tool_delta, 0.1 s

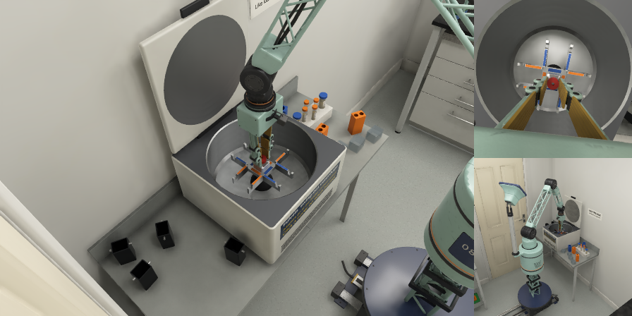R 21 932 783, 0 100 0, -65 0 -76, 32. Base. Camera 1167, -5 77 64, 100 6 0

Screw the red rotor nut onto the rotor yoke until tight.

R500500499500500543491 B500500500
